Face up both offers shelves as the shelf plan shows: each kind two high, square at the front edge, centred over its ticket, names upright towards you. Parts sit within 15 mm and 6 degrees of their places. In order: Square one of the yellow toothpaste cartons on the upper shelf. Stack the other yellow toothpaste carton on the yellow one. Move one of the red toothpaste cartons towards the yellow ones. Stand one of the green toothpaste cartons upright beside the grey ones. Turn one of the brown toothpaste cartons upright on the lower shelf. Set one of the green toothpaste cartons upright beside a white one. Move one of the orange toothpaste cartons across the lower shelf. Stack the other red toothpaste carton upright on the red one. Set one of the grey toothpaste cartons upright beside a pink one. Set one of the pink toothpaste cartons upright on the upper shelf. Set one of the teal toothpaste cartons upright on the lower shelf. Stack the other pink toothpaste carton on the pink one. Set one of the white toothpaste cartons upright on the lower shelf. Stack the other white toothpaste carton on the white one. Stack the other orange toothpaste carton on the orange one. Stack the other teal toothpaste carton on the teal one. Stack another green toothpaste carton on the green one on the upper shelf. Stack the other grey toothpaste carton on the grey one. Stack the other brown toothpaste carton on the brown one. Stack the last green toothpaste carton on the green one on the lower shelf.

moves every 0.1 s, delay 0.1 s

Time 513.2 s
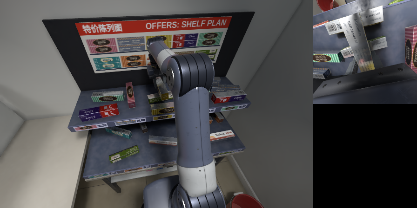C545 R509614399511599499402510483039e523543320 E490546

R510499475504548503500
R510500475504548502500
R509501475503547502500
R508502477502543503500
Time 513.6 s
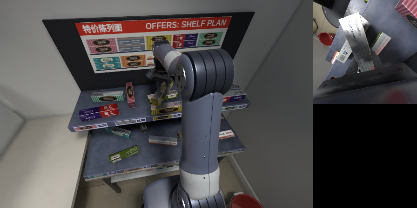C545 R513615388506600499415506553039e527536310 E490546

R508502479502539503500
R507502483501531502500
R505502487501523502500
R503501493500513501500
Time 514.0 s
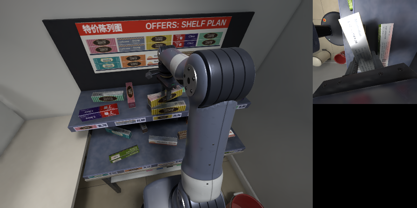C545 R516616380502600499454502589039e530532303 E490546

hold
hold
R503502495500510501500
R504506490501519501500
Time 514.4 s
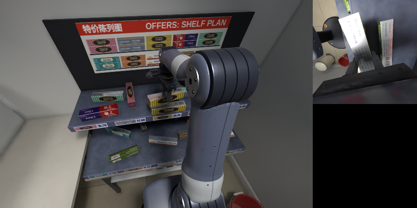C545 R516616379501600499461502592039e530532301 E490546

R504512490501516501500
R502515494500508501500
R501511498
R501505499500501500518
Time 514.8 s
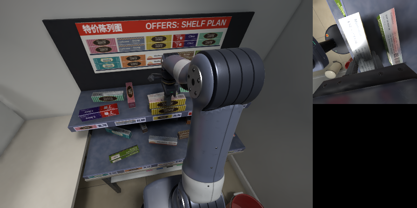C545 R517622376500600499482501598039e531531300 E490546

R501501499
hold
hold
hold
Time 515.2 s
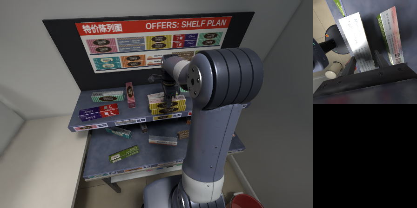C545 R517623376500600499482501598057e531531300 E490546

hold
R502489500
R505477500
R515471502502501500500
R527472504503501500510
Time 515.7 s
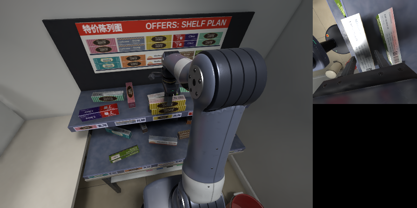C545 R518618376500600499482501598057e532531299 E490546

R541475507
R552481510499500500500
R558489513498500500500
R560496513498500499500
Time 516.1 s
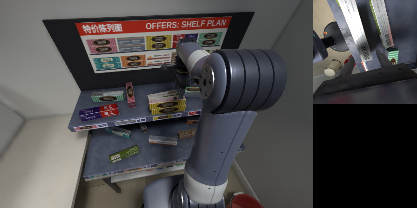C545 R535607380499600502483498599067e536530297 E490546

R561500513498500499500
R561503513
R561505514
R560506514
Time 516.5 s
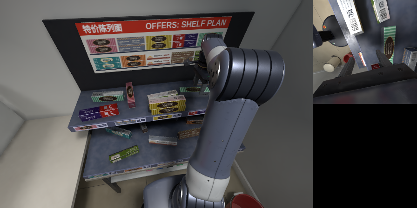C545 R561607386499600499483501599067e544534306 E490546

R561506514
R561507514
R559508514
R558508514
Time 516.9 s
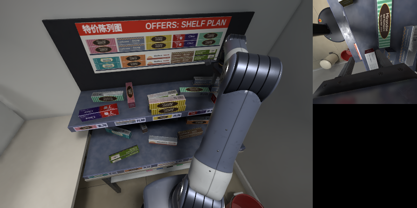C545 R587610393499600499483501599067e556541316 E490546

R552509512
R544510510
R529513507
R515514503
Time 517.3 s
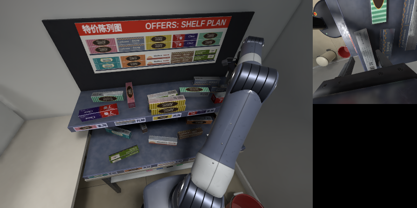C545 R610614399499600499483501599067e568553326 E490546

R505509500
R501502499501500500500
hold
R499499499
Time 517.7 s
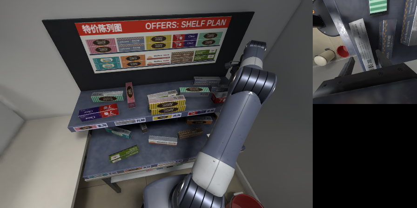C545 R614618400499600499483501599067e571556328 E490546

hold
hold
R498499499
hold
hold
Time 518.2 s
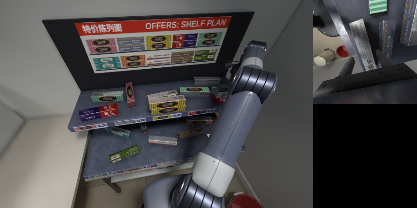C545 R614618400499600500483500599067e571556327 E490546

hold
R499511500
R499522500
R499528500
